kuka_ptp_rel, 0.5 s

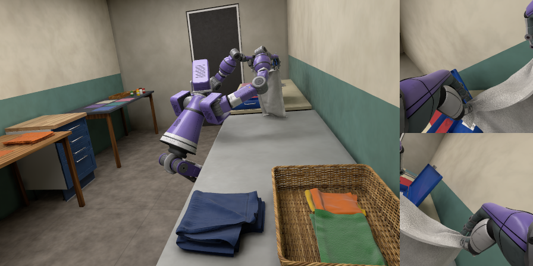R joints 150 40 -64 75 -116 81 -148, 671 -229 406, 43 4 -90, 90 0 43, 3, tips 16 41 123, 22 60 126, 4 59 126, -13 52 122. L joints 142 -2 -41 63 26 -96 35, 671 -20 408, 44 0 -90, -90 4 -43, 1, tips 16 -43 123, 21 -60 126, 4 -57 125, -13 -53 121. Torso joints 254. Base. Camera -1120 -1620 608, 57 77 -28, 78 -61 -12

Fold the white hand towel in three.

R: PTP_REL {A1 6.85, A2 -6.98, A3 0.58, A4 -10.77, A5 -1.29, A6 -0.48, A7 -4.00}
R: GRIP(0.0)
L: PTP_REL {A1 8.83, A2 -1.66, A3 2.23, A4 -10.99, A5 -0.71, A6 4.29, A7 -4.10}
L: GRIP(0.0)
